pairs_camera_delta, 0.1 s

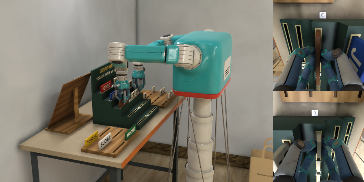R 13 -11 2446, 1 96 29, 40 26 -88, 8, tips 0 -10 123, 12 0 123, 0 12 123, -10 0 122. L -80 57 2227, 2 96 29, -92 13 -37, 9, tips 0 10 122, 12 0 123, 0 -12 122, -10 0 123. Base. Camera 1618, -1 -96 -29

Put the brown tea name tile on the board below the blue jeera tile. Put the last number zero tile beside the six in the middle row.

R: position x=+0 y=+0 z=+0 grip=-8 thumb thumb_x=+0 thumb_y=+12 thumb_z=-7 index index_x=-17 index_y=+1 index_z=-10 middle middle_x=-2 middle_y=-17 middle_z=-11 ring ring_x=+13 ring_y=+1 ring_z=-8 | L: position x=+0 y=+0 z=+0 grip=-9 thumb thumb_x=+0 thumb_y=-11 thumb_z=-7 index index_x=-17 index_y=+0 index_z=-10 middle middle_x=+1 middle_y=+15 middle_z=-9 ring ring_x=+17 ring_y=+0 ring_z=-10 | base forward=+0 left=+0 turn_left=+0.0
